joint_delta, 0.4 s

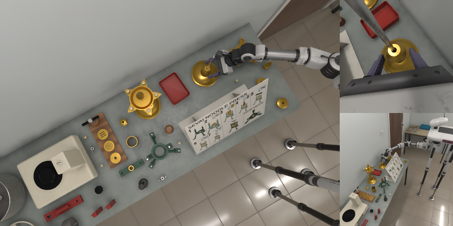R joints 15 79 -93 69 -82 44 -25, 870 354 858, 20 63 -75, 95 -32 -2, 68. Torso joints 668. Base. Camera 657 694 2056, 9 -5 -99, -48 -88 0

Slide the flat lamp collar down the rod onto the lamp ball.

R637506506640510508478508 B500500500
